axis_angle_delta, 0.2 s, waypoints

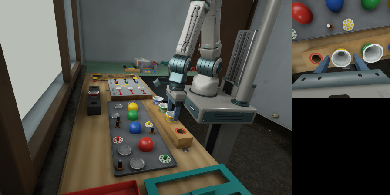R 313 234 81, 0 -1 -100, 9 -100 1, 70. Camera 525 828 408, -13 -91 -39, -99 11 8

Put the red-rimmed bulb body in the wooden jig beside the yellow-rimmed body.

position: 0.1 -0.1 1.5
